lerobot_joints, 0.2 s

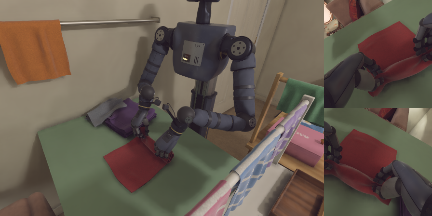R joints 18 16 -44 110 9 -87 63, 453 -29 860, -15 27 -95, 97 -17 -20, 5, tips 17 38 124, 21 58 125, 4 57 125, -13 54 122, -28 54 109. L joints 17 25 -32 108 29 -79 34, 476 106 861, -23 -20 -95, -97 16 20, 6, tips 16 -37 124, 21 -58 125, 4 -58 125, -13 -53 121, -28 -54 110. Torso joints 770. Base. Camera 918 458 1441, -66 -54 -53, -64 76 3
{"right_j1.pos": 17.7, "right_j2.pos": 15.7, "right_j3.pos": -43.8, "right_j4.pos": 110.2, "right_j5.pos": 8.7, "right_j6.pos": -87.1, "right_j7.pos": 63.4, "right_grip.pos": 5, "right_thumb_x.pos": 17.1, "right_thumb_y.pos": 37.9, "right_thumb_z.pos": 123.8, "right_index_x.pos": 21.1, "right_index_y.pos": 58.1, "right_index_z.pos": 125.0, "right_middle_x.pos": 4.0, "right_middle_y.pos": 57.4, "right_middle_z.pos": 125.1, "right_ring_x.pos": -12.9, "right_ring_y.pos": 54.2, "right_ring_z.pos": 121.7, "right_little_x.pos": -27.8, "right_little_y.pos": 54.3, "right_little_z.pos": 109.4, "left_j1.pos": 17.3, "left_j2.pos": 24.6, "left_j3.pos": -31.7, "left_j4.pos": 107.7, "left_j5.pos": 29.1, "left_j6.pos": -79.3, "left_j7.pos": 33.8, "left_grip.pos": 6, "left_thumb_x.pos": 15.8, "left_thumb_y.pos": -36.8, "left_thumb_z.pos": 124.1, "left_index_x.pos": 21.2, "left_index_y.pos": -57.6, "left_index_z.pos": 125.0, "left_middle_x.pos": 4.1, "left_middle_y.pos": -57.9, "left_middle_z.pos": 124.8, "left_ring_x.pos": -12.7, "left_ring_y.pos": -53.0, "left_ring_z.pos": 121.4, "left_little_x.pos": -27.9, "left_little_y.pos": -54.3, "left_little_z.pos": 109.6, "t1.pos": 770.0, "forward.pos": 0.0, "left.pos": 0.0, "turn_left.pos": 0.0}

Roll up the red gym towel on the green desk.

{"right_j1.pos": 20.9, "right_j2.pos": 14.1, "right_j3.pos": -40.9, "right_j4.pos": 105.1, "right_j5.pos": 15.7, "right_j6.pos": -89.9, "right_j7.pos": 60.9, "right_grip.pos": 0, "right_thumb_x.pos": 16.4, "right_thumb_y.pos": 52.8, "right_thumb_z.pos": 118.2, "right_index_x.pos": 20.5, "right_index_y.pos": 49.0, "right_index_z.pos": 121.7, "right_middle_x.pos": 4.1, "right_middle_y.pos": 53.6, "right_middle_z.pos": 123.7, "right_ring_x.pos": -12.9, "right_ring_y.pos": 52.3, "right_ring_z.pos": 121.7, "right_little_x.pos": -27.7, "right_little_y.pos": 54.3, "right_little_z.pos": 109.4, "left_j1.pos": 22.5, "left_j2.pos": 22.2, "left_j3.pos": -32.2, "left_j4.pos": 101.2, "left_j5.pos": 33.0, "left_j6.pos": -84.6, "left_j7.pos": 32.8, "left_grip.pos": 0, "left_thumb_x.pos": 16.6, "left_thumb_y.pos": -52.6, "left_thumb_z.pos": 118.2, "left_index_x.pos": 20.5, "left_index_y.pos": -48.7, "left_index_z.pos": 121.8, "left_middle_x.pos": 4.7, "left_middle_y.pos": -53.3, "left_middle_z.pos": 123.6, "left_ring_x.pos": -12.7, "left_ring_y.pos": -52.4, "left_ring_z.pos": 121.1, "left_little_x.pos": -27.8, "left_little_y.pos": -54.3, "left_little_z.pos": 109.6, "t1.pos": 770.1, "forward.pos": -0.1, "left.pos": 0.0, "turn_left.pos": 0.0}
